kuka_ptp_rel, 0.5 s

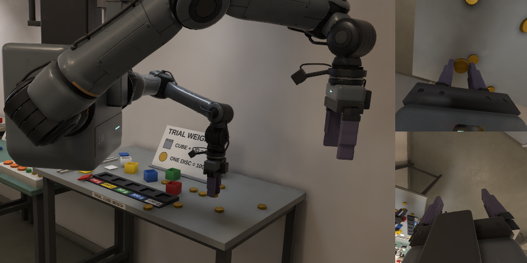R joints 132 6 -135 64 -77 54 137, 590 -152 420, 0 0 -100, 0 -100 0, 94. L joints 75 83 -93 117 -75 -9 100, 343 437 90, 0 0 -100, 38 93 0, 35. Torso joints 480. Base. Camera 363 -933 595, -6 98 -20, 100 7 5

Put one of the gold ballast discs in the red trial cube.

R: PTP_REL {A1 0.23, A2 -0.39, A3 -0.41, A4 -0.55, A5 -0.25, A6 0.64, A7 -0.50}
L: PTP_REL {A1 1.36, A2 17.64, A3 -4.22, A4 0.47, A5 4.36, A6 2.60, A7 -15.93}
L: GRIP(24.9)
SET_torso({t1 -3.1})
